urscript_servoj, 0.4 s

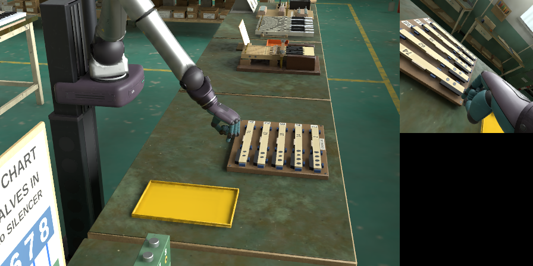R joints 56 43 33 112 10 -2 -47, 517 -176 919, 1 -1 -100, 100 0 1, 0, tips 21 44 80, 17 48 125, 6 43 75, -10 40 66, -22 39 59. Torso joints 739. Base. Camera 697 -1620 1621, -17 89 -42, 98 18 0
servoj([0.9712, 0.7561, 0.5680, 1.9563, 0.1726, -0.0382, -0.8236])
rq_move(255)
set_thumb([0.021, 0.044, 0.080])
set_index([0.017, 0.048, 0.125])
set_middle([0.006, 0.043, 0.075])
set_ring([-0.010, 0.040, 0.066])
set_little([-0.022, 0.039, 0.059])
set_torso([0.739])
set_base([0.000, 0.000, 0.0000])

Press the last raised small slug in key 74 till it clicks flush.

servoj([1.0479, 0.7247, 0.6096, 1.9937, 0.1530, -0.0155, -0.8328])
set_thumb([0.021, 0.045, 0.080])
set_middle([0.006, 0.043, 0.074])
set_base([0.000, 0.000, 0.0001])
